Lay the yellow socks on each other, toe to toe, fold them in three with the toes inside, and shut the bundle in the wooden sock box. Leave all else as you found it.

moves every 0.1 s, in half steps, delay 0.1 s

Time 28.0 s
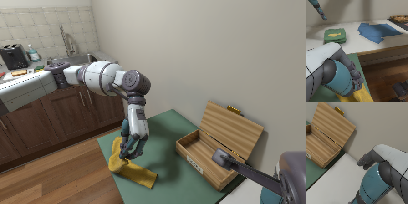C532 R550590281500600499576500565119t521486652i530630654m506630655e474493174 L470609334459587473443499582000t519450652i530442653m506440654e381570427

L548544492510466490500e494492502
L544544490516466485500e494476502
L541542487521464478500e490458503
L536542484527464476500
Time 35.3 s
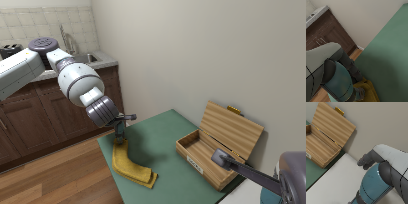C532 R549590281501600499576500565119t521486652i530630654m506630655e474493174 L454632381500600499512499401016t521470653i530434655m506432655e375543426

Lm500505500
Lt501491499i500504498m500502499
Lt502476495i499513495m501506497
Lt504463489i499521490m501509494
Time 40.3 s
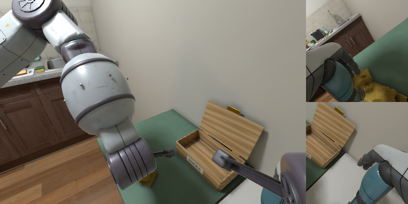C532 R550590281500600500576500565119t521486652i530630654m506630655e474493174 L469618338491598519537521409039t521471653i530413655m506412655e424506368

L519488498469568494500e438538611
L518498493479574496500e452564606
L521500494487578497500e456560589
L521502494493580498500
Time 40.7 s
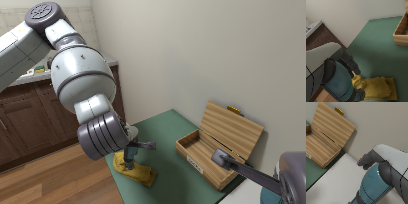C532 R549590281500600499576500565119t521486652i530630654m506630655e474493174 L473615336498600502491501400039t521471653i530413655m506412655e412514391

L519502492497580497500
L517502492499580498500e450506543
L517502492499580498500e445510547
L518502493499578498500e444516548
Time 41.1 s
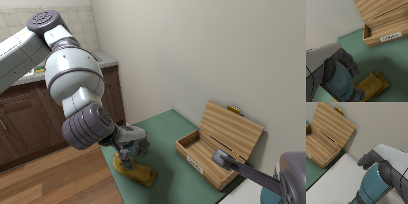C532 R549590281500600499576500565119t521486652i530630654m506630655e474493174 L477615335499600500440499420039t521471653i530413655m506412655e403519402

L516504495499578498500e443526551
L518504493499580498500e442526549
L518504493499580498500e444526545
L517506492499580498500e449528541
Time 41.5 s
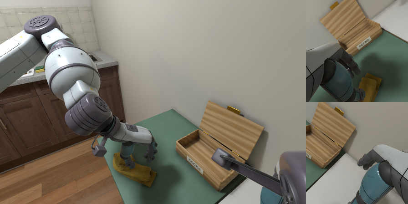C532 R550590281500600499576500565119t521486652i530630654m506630655e474493174 L481616333499600501407499463039t521471653i530413655m506412655e392522411

L518508493499580498500e456528535
L518516493499578498500e470528527
L518528493499574498500e485530520
L516540495497564500500e497532515
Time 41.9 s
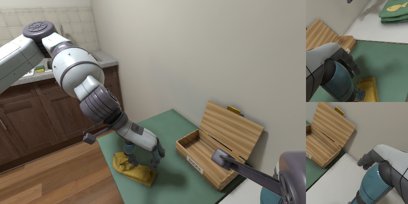C532 R549590281500600499576500565119t521486652i530630654m506630655e474493174 L484618332500600502401499517039t521471653i530413655m506412655e384527417

L515548496497552500500
L510540497497534500500
L504522499499516498500
hold
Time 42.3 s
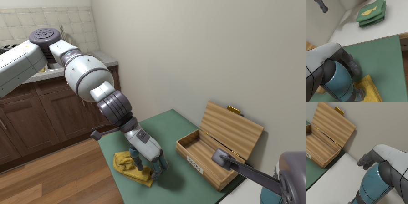C532 R550590281500600499576500565119t521486652i530630654m506630655e474493174 L487626331500600501412500547039t521471653i530413655m506412655e386533419

L499500498
hold
hold
L500504500i500501500m500501500
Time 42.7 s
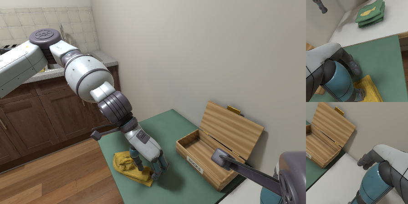C532 R549590281501600499576500565119t521486652i530630654m506630655e474493174 L487626331501600501412500547039t521471653i530413655m506412655e385534420

L499518498498500501500t500496500i500504500m500505500
L499532498t500495500i500505500m500506500
L500534500i500506500m500506500e510514500
L501524502t500496500i500506500m500506500e506508501
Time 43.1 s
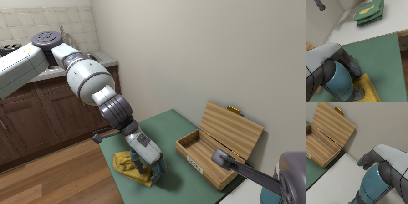C532 R549590281500600499576500565119t521486652i530630654m506630655e474493174 L487630331500600500412500547030t521468653i530417655m506417655e386537420

L500512500t500497500i500506500m500506500
L497508500t500496500i500506500m500506500
Lt500496500i500506500m500506500
L501508502t501495500i500506500m500506500
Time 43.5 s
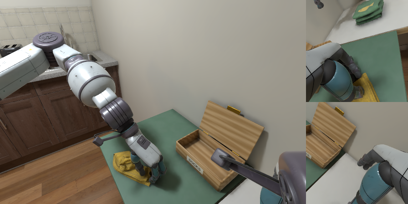C532 R549590281501600499576500565119t521486652i530630654m506630655e474492174 L487632331500600500412500547021t521465653i530424655m506424655e387537420

Lt501495500i500506500m500506500
Lt501499500i500506500m500506500
L500508500500500500500i500506500m500506500
Lt500501500i500507500m500506500
